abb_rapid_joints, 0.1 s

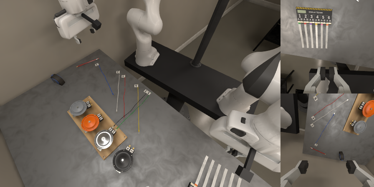R joints -1 -30 -4 132 2 76 75, 459 -390 332, 3 7 -100, 99 16 4, 80. L joints 23 -28 -20 148 -13 47 -163, 489 339 224, 20 -1 -98, 8 -100 3, 7. Camera 733 157 706, -41 -35 -84, -62 78 -2
T_ROB_R: MoveAbsJ [-1.2,-30.1,-4.1,132.4,2.0,76.0,75.2], vmax, fine, tool0;
T_ROB_R: g_MoveTo 80.0;
T_ROB_L: MoveAbsJ [23.4,-28.2,-19.9,148.3,-13.0,47.4,-162.7], vmax, fine, tool0;
T_ROB_L: g_MoveTo 7.2;

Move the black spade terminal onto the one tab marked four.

T_ROB_R: MoveAbsJ [-1.2,-30.0,-4.1,132.4,2.0,76.0,75.2], vmax, fine, tool0;
T_ROB_L: MoveAbsJ [25.8,-23.2,-15.3,148.7,-13.4,39.1,-155.6], vmax, fine, tool0;
T_ROB_L: g_MoveTo 8.6;
